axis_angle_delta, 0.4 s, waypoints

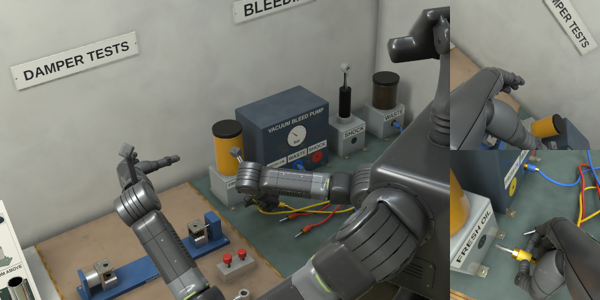R 570 -188 38, 49 1 -87, -35 -91 -21, 2, tips 18 35 105, 18 59 108, 6 45 63, -11 43 56, -22 42 51. L 589 142 386, 14 -97 -17, -96 -18 21, 96, tips 15 12 123, 21 -106 124, 4 -106 125, -13 -107 122, -28 -104 102. Base. Camera -274 889 1124, 55 -63 -54, -79 -61 -8

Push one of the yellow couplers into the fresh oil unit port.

right position: 0.0 0.0 0.0; rotation: 0.27 0.10 -0.96 0.1; gripper: 0.0; thumb: 0.3 1.4 -0.7; index: 0.4 -1.7 -1.1; middle: 0.0 0.0 0.1; ring: 0.0 0.0 0.0; little: 0.1 -0.1 0.1
left position: 0.0 0.0 0.0; rotation: 0.73 -0.68 -0.02 0.1
base: 0.0 0.0 0.0
